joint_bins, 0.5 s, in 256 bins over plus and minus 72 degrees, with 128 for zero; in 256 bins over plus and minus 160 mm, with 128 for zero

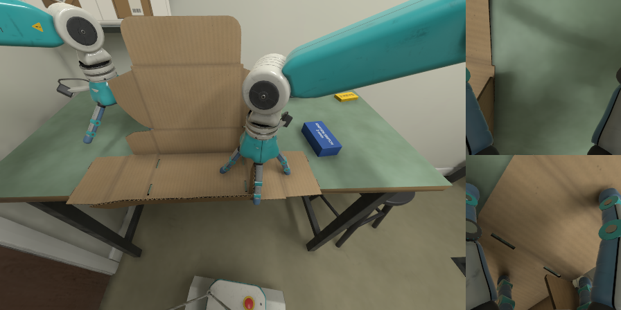R joints 71 11 -97 71 77 -62 -107, 405 -7 811, 0 0 -100, -99 -11 0, 126, tips 0 -84 117, 78 0 121, 0 79 121, -76 0 122. L joints 47 51 -60 79 -110 75 103, 488 345 853, 0 0 -100, 36 93 0, 126, tips 0 105 99, 104 0 100, 0 -105 99, -104 0 100. Torso joints 549. Base. Head 8 48. Camera 153 11 1142, 66 9 -74, 14 -99 0

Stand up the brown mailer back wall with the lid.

127 126 127 125 128 128 125 255 128 128 126 134 128 124 128 129 126 123 128 121 128 128 128 128 128 128 128 255 128 128 128 128 128 128 128 128 128 128 128 128 128 128 128 128 128 128
